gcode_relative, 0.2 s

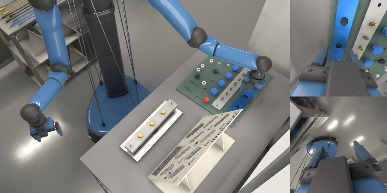R 444 -378 76, 0 0 -100, 0 -100 0, 94. L 494 633 66, 0 0 -100, -85 -53 0, 64. Base. Camera 1078 -38 1207, -53 12 -84, 27 96 -4

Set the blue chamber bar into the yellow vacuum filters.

T2 G91 G1 X0.0 Y0.0 Z-1.8
